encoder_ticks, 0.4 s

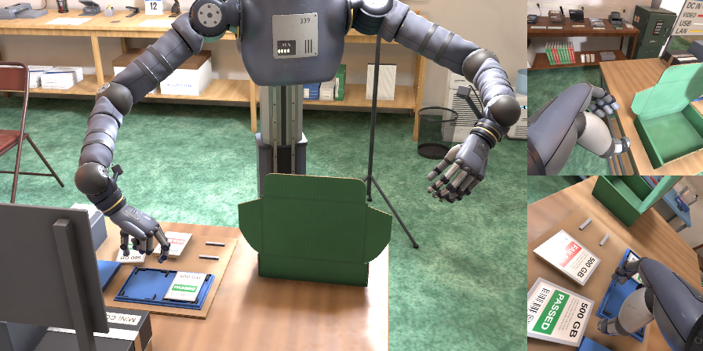R joints 23 55 -28 67 94 -73 -85, 476 -435 56, -3 -7 -100, 29 95 -7, 70, tips 15 5 124, 24 90 125, 6 89 125, -10 40 66, -21 39 59. L joints 49 53 -52 83 108 -51 2, 585 216 235, -22 -63 -74, -94 33 0, 50, tips 15 -14 124, 21 -79 125, 4 -79 126, -12 -80 122, -27 -82 109. Torso joints 858. Camera 1660 -313 836, -88 13 -45, 15 99 -2
2314,2671,1725,2812,3117,1221,1078,70,15,5,124,24,90,125,6,89,125,-10,40,66,-21,39,59,2607,2655,1451,2987,3274,1467,2068,50,15,-14,124,21,-79,125,4,-79,126,-12,-80,122,-27,-82,109,858

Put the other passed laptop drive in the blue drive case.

2222,2720,1774,2775,3229,1133,917,77,15,0,124,24,93,125,6,93,125,-10,40,67,-21,39,59,2607,2653,1451,2984,3275,1466,2065,50,15,-14,124,21,-79,125,4,-80,125,-12,-79,122,-27,-82,109,858
